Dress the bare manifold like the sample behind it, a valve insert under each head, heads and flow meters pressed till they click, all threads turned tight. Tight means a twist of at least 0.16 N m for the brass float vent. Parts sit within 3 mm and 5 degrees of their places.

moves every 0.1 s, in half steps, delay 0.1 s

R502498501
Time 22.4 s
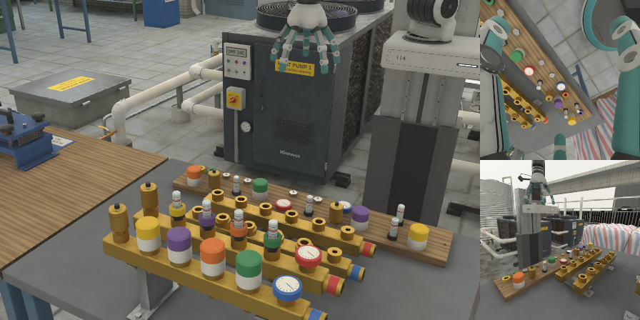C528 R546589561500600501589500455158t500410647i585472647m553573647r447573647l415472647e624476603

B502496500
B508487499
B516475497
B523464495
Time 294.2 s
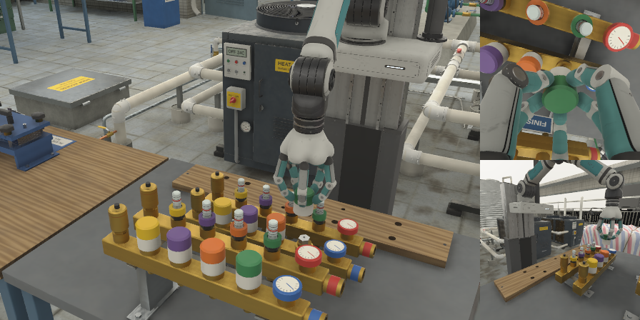C528 R538635456500600501541501409036t500475647i524492646m515521647r485521647l475492646e568520538

R502540487498494499500
R501522498
hold
R499498504499500502500
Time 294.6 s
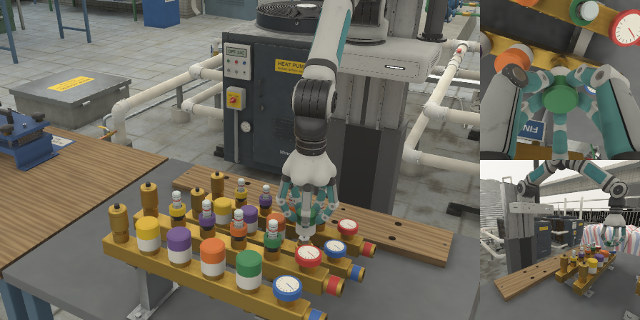C528 R538641454501600500543500410036t500475647i524492646m515521647r485521647l475492646e568525536

hold
hold
R498506503t500519490i476508486m484478485r515478485l525507486
R499516504t500528483i466511475m477469474r522469474l535510475
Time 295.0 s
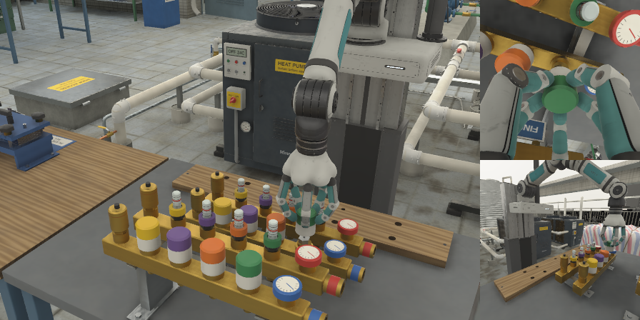C528 R538642454500600500543500410036t500475647i524492646m515521647r485521646l475492646e568525536

R499518504t500529482i464512473m476468472r523468472l537511473
R501514503i464511473
R501516503l537511473
R499520504
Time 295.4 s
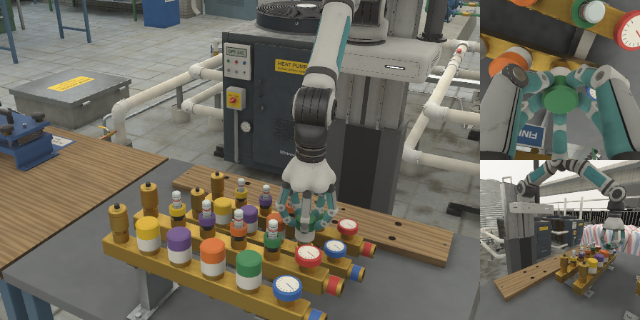C528 R538646454500600500543500410035t500475646i524493646m515521646r484521646l476492646e567527535

R498522503
R498522503
R501522503
R499526504
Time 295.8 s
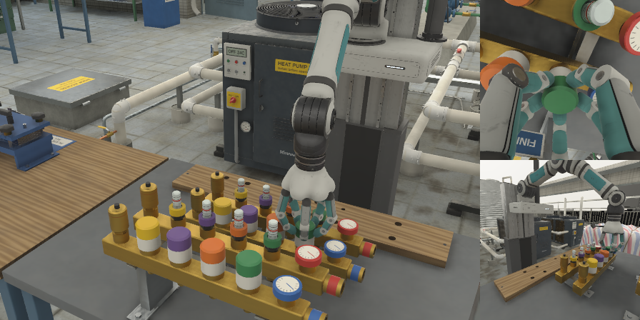C528 R538650454500600500543500410035t500475646i524493645m515521646r484521646l476492646e567530534

R499536504
R499540504
R499536504
hold
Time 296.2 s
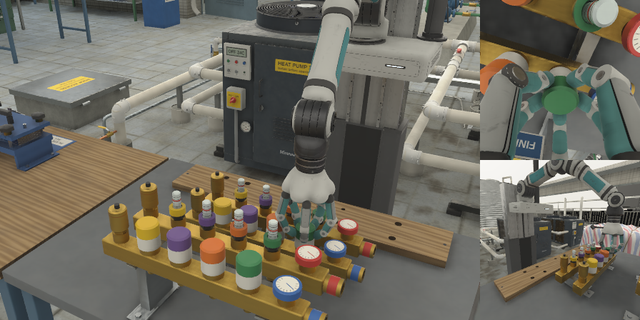C528 R538651454499600499543500410035t500475646i524493645m515521646r485521646l476492645e567532533

R499526504
R499516504
R499506504
R498498503
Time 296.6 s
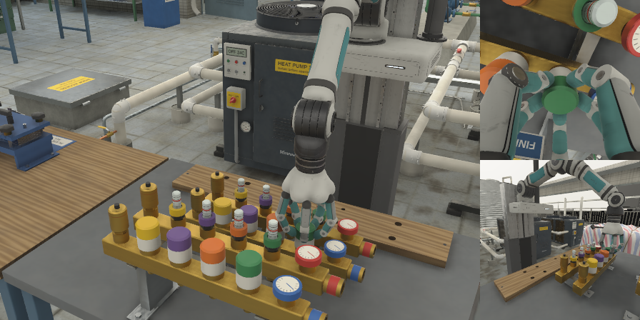C528 R538651454500600500543500410035t500475646i524493645m515521646r485521646l476492645e567531534

R498498503
hold
hold
R499496504
